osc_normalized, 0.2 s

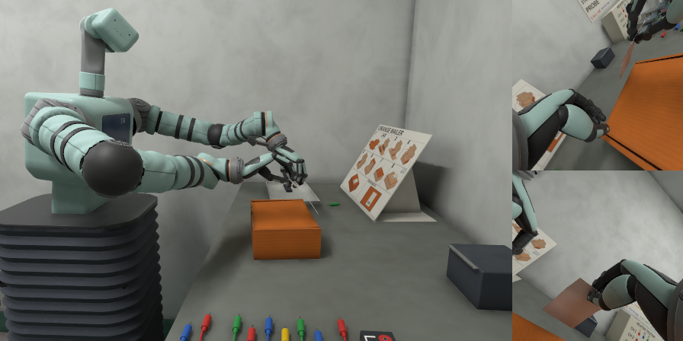R 597 -172 178, 82 3 -57, 57 -11 81, 0, tips 13 35 103, 18 45 105, 3 47 104. L 614 -19 128, 1 -14 -99, -90 43 -7, 6, tips 13 -31 104, 17 -48 105, 4 -51 105. Base. Camera 542 -982 368, -3 98 -20, 100 3 0

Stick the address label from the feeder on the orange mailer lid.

[-0.149, 0.157, -0.012, 0.022, 0.003, 0.023, 0.99, 0.000, 0.000, 0.000, 0.000, 0.000, 0.000, 0.000, 0.000, 0.000, 0.000, 0.000, 0.000, 0.000, 0.000, 0.000, 0.79, 0.000, 0.049, 0.019, 0.000, -0.032, 0.017, 0.000, -0.005, 0.006, 0.000, 0.000, 0.000]
